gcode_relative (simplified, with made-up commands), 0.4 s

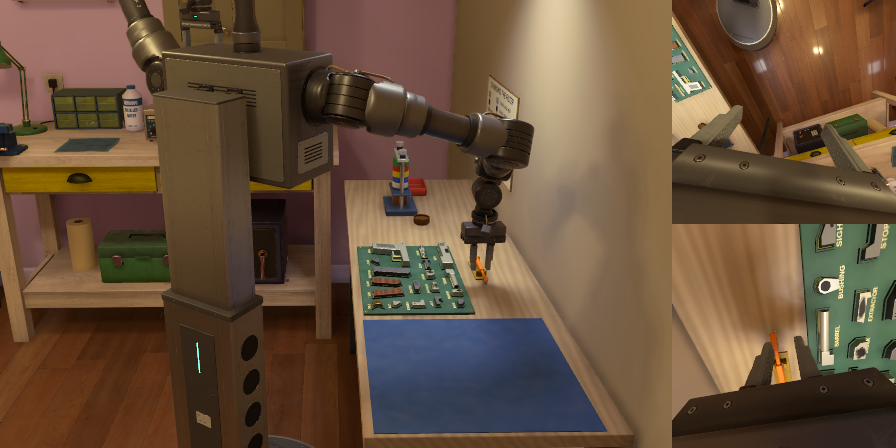R 494 -413 58, -1 1 -100, -62 79 1, 29. L 366 430 577, 0 0 -100, 0 100 0, 110. Base. Camera -1204 -1049 863, 78 51 -36, 54 -84 0

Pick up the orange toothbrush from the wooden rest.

T1 G91 G1 X8.0 Y-5.4 Z-13.2 A-0.3 B0.2 C-2.2 S28.7
